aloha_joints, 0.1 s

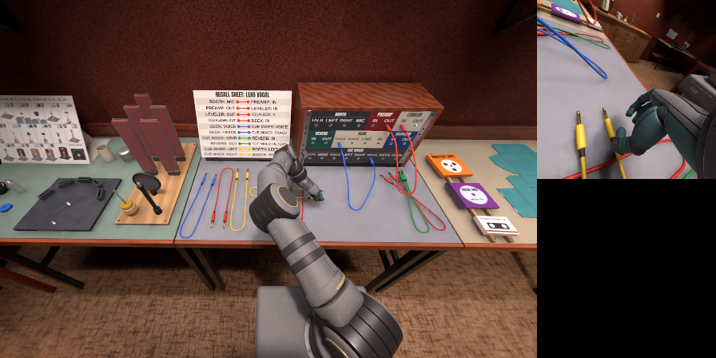R joints -41 71 -53 69 17 81 145, 517 -21 40, 19 -24 -95, -79 -61 0, 14, tips 14 21 90, 14 58 92, 5 37 63. Torso joints 561. Base. Head 0 49. Camera 18 159 710, 66 0 -75, 0 -100 0
[-0.712, 1.245, -0.932, 1.206, 0.301, 1.414, 2.538, 0.17, 0.014, 0.021, 0.090, 0.014, 0.058, 0.092, 0.005, 0.037, 0.063, 0.561, 0.000, 0.000, 0.000, -0.001, 0.851]

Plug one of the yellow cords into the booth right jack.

[-0.703, 1.262, -0.923, 1.199, 0.307, 1.399, 2.542, 0.17, 0.014, 0.021, 0.090, 0.014, 0.058, 0.092, 0.005, 0.037, 0.063, 0.561, 0.000, 0.000, 0.000, -0.001, 0.851]
